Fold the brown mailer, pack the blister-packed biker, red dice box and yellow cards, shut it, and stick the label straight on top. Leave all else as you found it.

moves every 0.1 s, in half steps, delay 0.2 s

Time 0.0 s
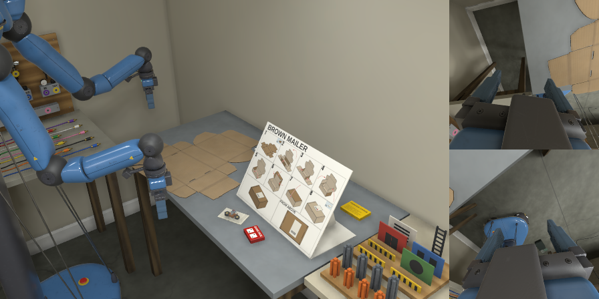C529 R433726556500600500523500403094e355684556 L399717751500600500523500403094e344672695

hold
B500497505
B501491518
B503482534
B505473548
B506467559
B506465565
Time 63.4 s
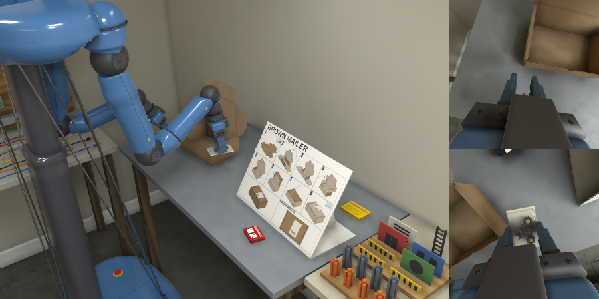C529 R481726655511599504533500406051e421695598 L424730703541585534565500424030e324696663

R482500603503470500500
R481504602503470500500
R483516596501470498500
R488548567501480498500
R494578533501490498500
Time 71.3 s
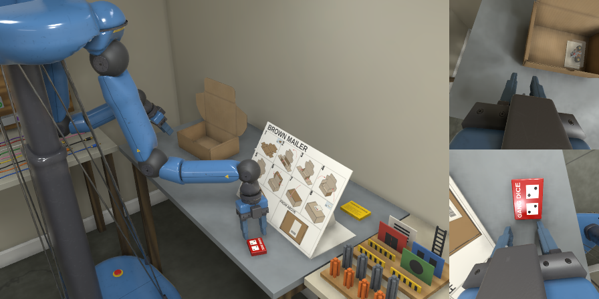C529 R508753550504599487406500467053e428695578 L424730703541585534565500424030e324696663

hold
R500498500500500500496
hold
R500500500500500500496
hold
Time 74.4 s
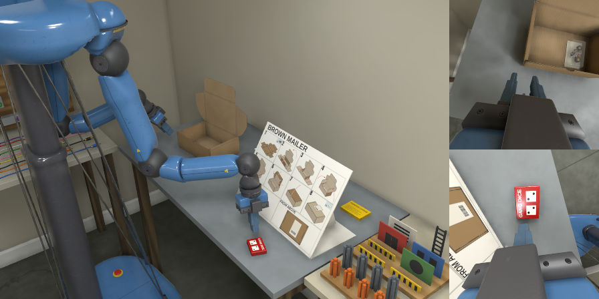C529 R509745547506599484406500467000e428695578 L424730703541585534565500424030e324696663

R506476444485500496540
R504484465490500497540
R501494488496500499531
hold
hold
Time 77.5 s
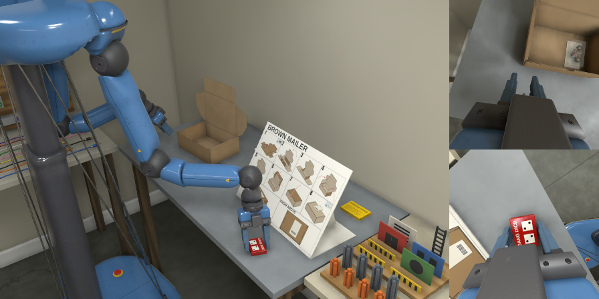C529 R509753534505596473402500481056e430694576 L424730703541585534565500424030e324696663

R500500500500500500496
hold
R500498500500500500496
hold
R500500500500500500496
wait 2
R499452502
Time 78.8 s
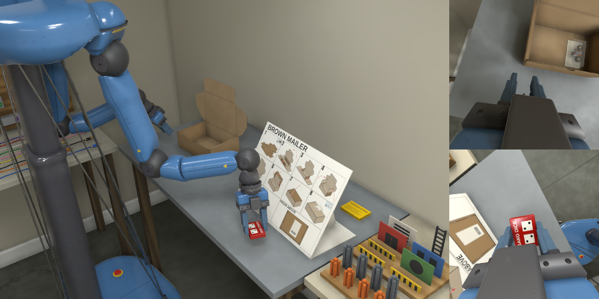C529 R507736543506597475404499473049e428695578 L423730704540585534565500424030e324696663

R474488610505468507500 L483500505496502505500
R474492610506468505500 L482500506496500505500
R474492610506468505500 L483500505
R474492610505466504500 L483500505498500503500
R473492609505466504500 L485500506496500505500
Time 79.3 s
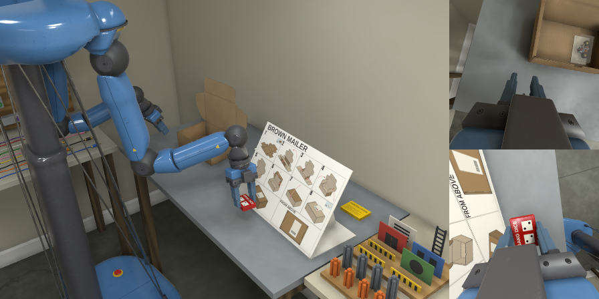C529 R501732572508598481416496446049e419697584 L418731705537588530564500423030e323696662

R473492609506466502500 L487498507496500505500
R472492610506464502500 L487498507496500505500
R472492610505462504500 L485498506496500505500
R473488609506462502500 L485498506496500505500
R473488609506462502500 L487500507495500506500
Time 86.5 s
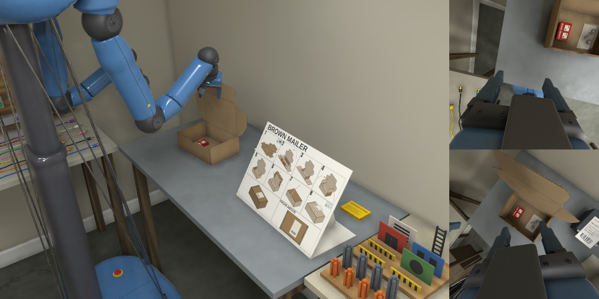C529 R473683686495585553599511492063e426667603 L402702713517598513563499422084e331670661

B500499497
B502495488
B505489476
L502498497 B507483463
B509477452
B511473442
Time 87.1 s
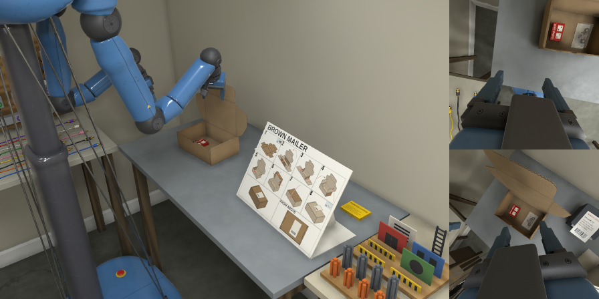C529 R479683679498585553598511486063e427667599 L409702710518598512559499419084e335670661

B512470435
L502498497502500501500 B512468430
B512466427
L496498499 B512466425
B512467427
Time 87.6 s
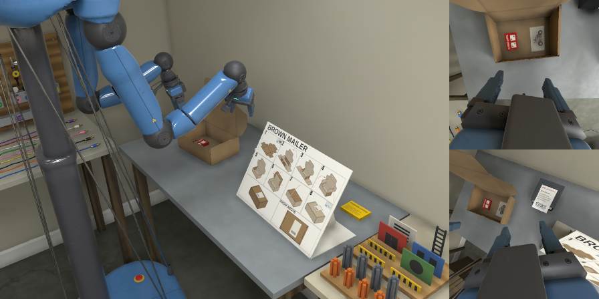C529 R509683632512585551591511461063e437667568 L450702681519598507535500406084e366670654

B512469431
B511471437
B510475445
B509480454
B507485465
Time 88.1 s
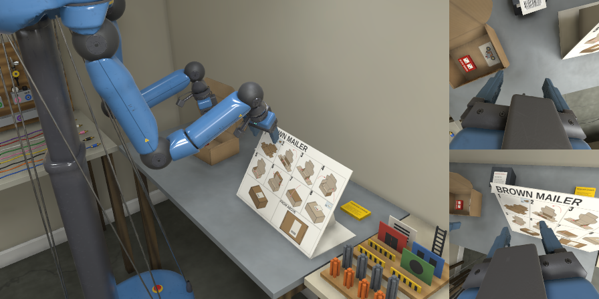C529 R523683587523585548579512440063e439667544 L477702648520598503512500401084e387670643

B504490478
B502496490
B502499493
B507497485
B512493471
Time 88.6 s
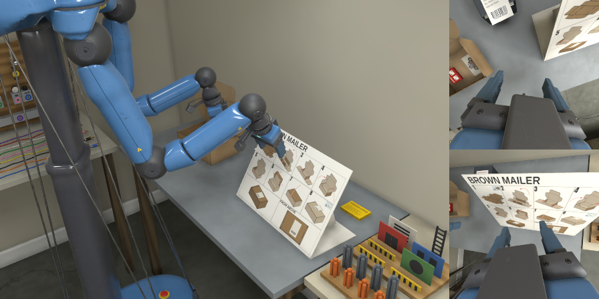C529 R526683567528585545573511433063e437667531 L486702633521598501502500400084e398670636

B518490459
B522487448
B526484440
B528483433
B529482429
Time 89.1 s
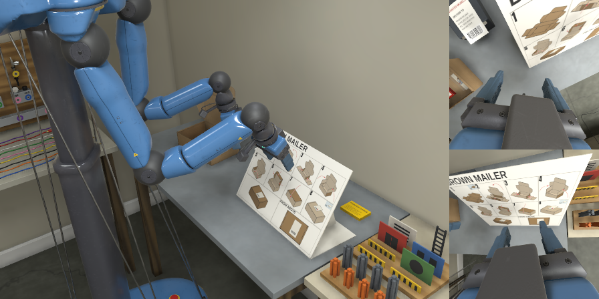C529 R532683539535585539561511421063e438667518 L504702610521598497485500401084e417670628

B530481426
B530481425
B529482427
B528483431
B526484436
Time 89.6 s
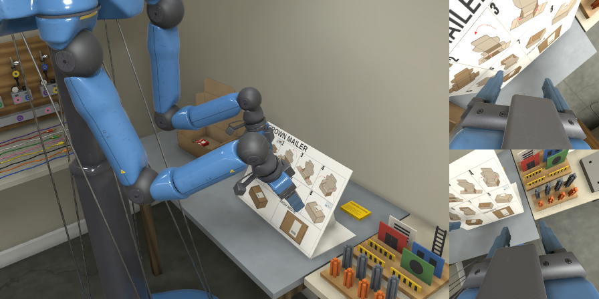C529 R530683490545585528537511408063e435667496 L523702567519598491458500409084e445670607

B523486444
B518489454
B514492466
B509495478
B504498490
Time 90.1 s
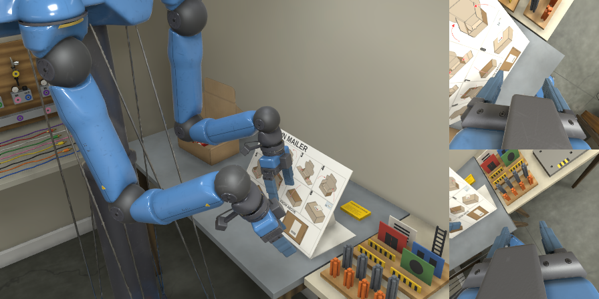C529 R522683458549585520519512402063e429667483 L529702534517598488442500419084e459670591

hold
hold
L537474514495502493500
L575448521492504488500
L589440522491506485500
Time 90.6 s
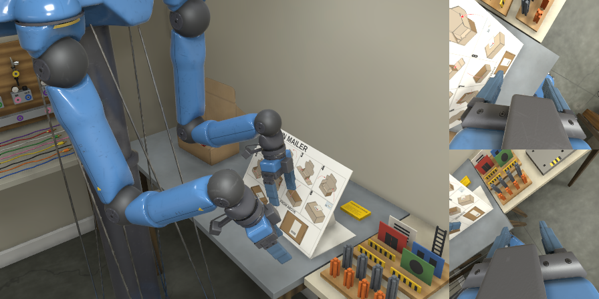C529 R520683455550585518516511402063e428667480 L532700532518597486439500421084e462670586

L591444524490506484500
L593446528490506484500
L592448532490506484500
L591452536489506481500
L591458539489506481500
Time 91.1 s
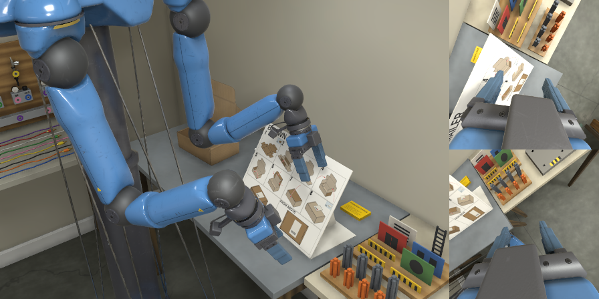C529 R520683454550585518516511402063e428667480 L555686538529593476435501424084e472671579

L593466540491506483500
L593478543492508484500
L587498551496510486500
L579522558499510492500
L565548556506510499500
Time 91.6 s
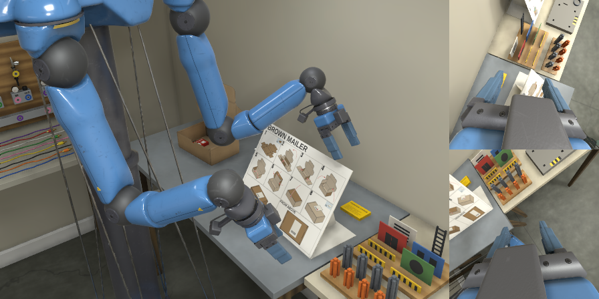C529 R520683454550585518516511402063e428667480 L581677549541584465430505429084e487669577

L551570555512510507500
L533586549519510515500
L521596542519510521500
L513602536520508523500
L506606531521508525500
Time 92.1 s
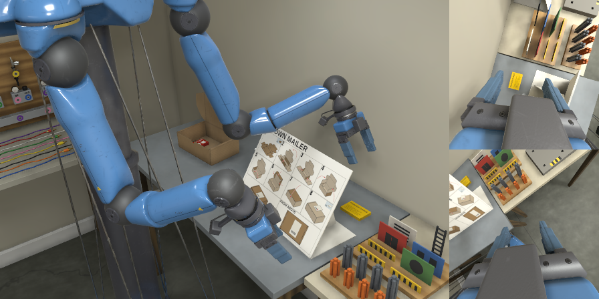C529 R520683454550585518516511402063e428667480 L595694564532589469423506437084e499666580

L500606526521508525500
L498604522520508523500
L498604519518506519500
L497596513513504516500
L497560508508502509500
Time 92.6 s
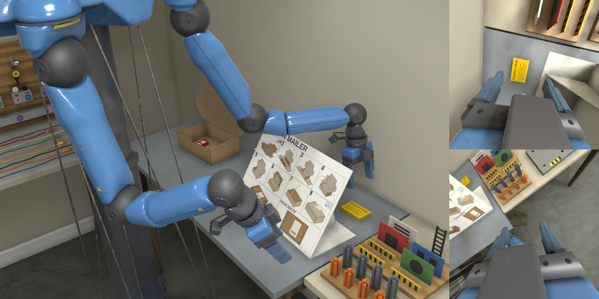C529 R520683454550585518516511402063e428667480 L597727572507599486417498444084e513659580

hold
L497500500
hold
hold
hold
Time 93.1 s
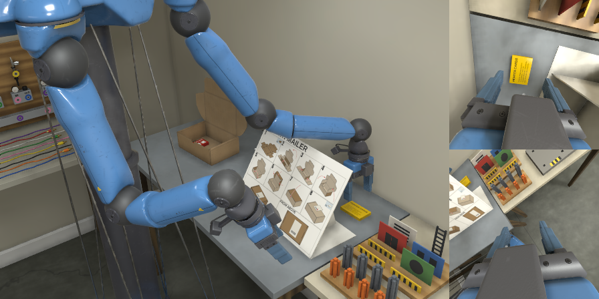C529 R520683454550585518516511402063e428667480 L596734573503599490417497445084e517657580

L501500498
L501500496
hold
hold
hold
L501530511499498502500
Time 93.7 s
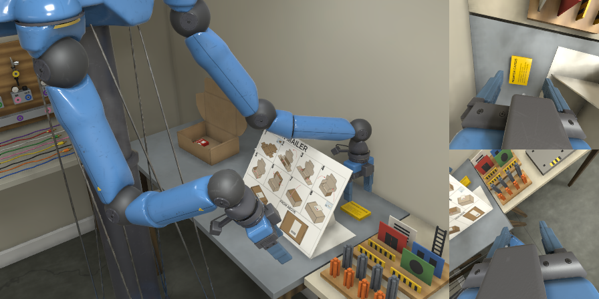C529 R520683454550585518516511402063e428667480 L596734573503599490417497445084e517657579

L504560518
L504570514500498500500
L503568505
L500550500
L497530500
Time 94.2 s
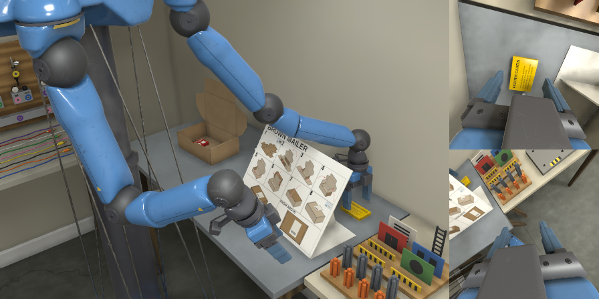C529 R520683454550585518516511402063e428667480 L597749575503599489417496444084e526651581

L497514500
hold
hold
L500500500500500500496
hold
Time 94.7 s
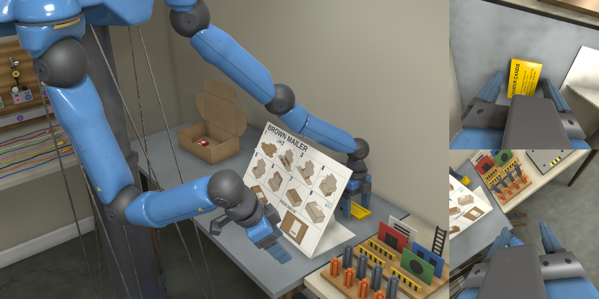C529 R520683454550585518516511402063e428667480 L597753575503599489417496444084e532646581

L500498500
hold
hold
L499500502500500500496
hold
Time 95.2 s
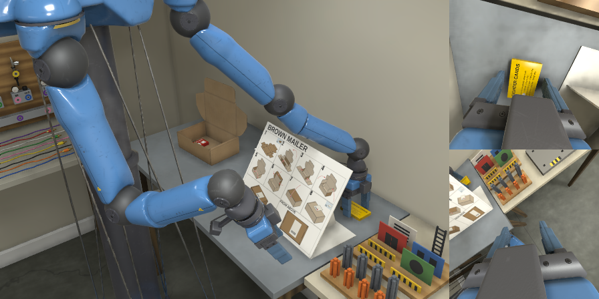C529 R520683454550585518516511402063e428667480 L597753575503599489417496444080e531647581

L500500500500500500496
hold
L500498500500500500496
L500498500
L498500499500500500496
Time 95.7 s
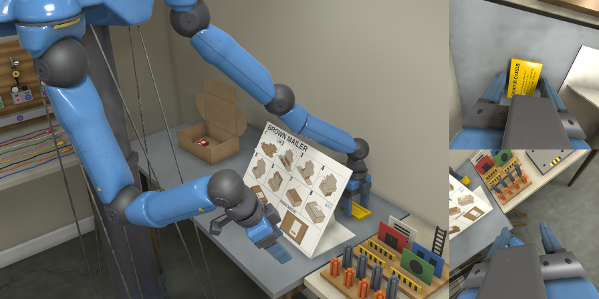C529 R520683454550585518516511402063e428667480 L597753575503599489417496444068e531646581

hold
L500500500500500500496
hold
L500498500500500500496
hold
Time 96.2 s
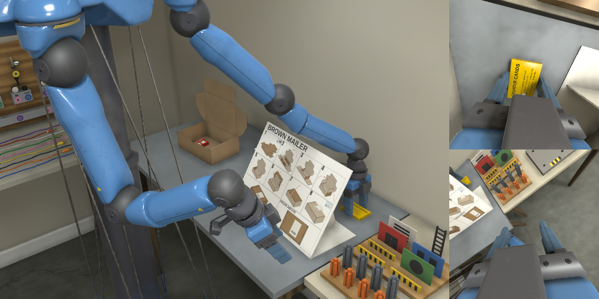C529 R520683454550585518516511402063e428667480 L597753575503599489417496444060e532646581

L499500502500500500496
hold
L500498500500500500496
hold
hold
hold
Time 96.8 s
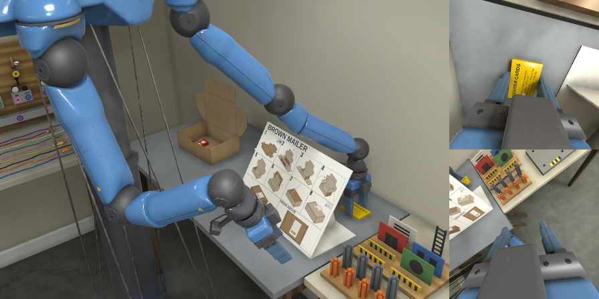C529 R520683454550585518516511402063e428667480 L597753575503599489417496444057e531646581

L500480500
L500458500
R497498500500500500496 L498446499
R497498500 L499426494
L504408485
R500500500500500500496 L511408463498498499500
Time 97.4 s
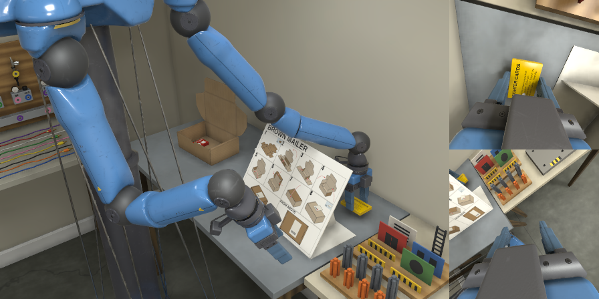C529 R520683454550585518516511402063e428667480 L597745575503599490417496444057e523653580

L517418440497496498500
R501500498500500500496 L521424425495494496500
L522430418495494496500
R500500500500500500496 L517436414495494496500
L511438412495494496500
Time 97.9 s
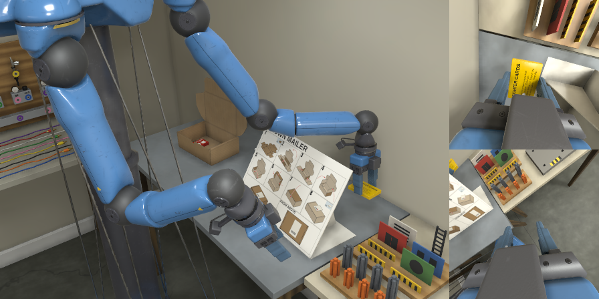C529 R520683454550585518516511402051e428667480 L600722563506599488419497441057e518657576

R499500502500500500496 L504442411495492496500
L498444409495492493500
R498498499500500500497 L485450409495492493500
R498498499 L470456410494492495500
L453462414492492494500
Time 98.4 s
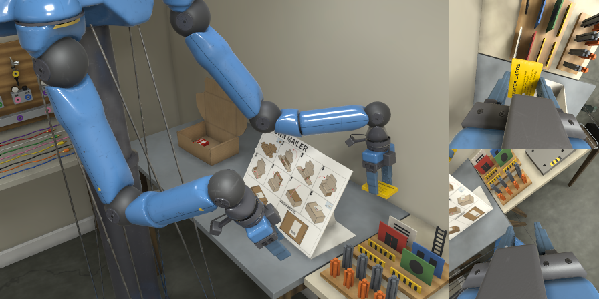C529 R520683454550585518516511402043e428667480 L603705539511598485423499436057e519655567

L440468422492490494500
L427476427492490494500
L418482435494492495500
L413486442494492495500
L413488446494492495500
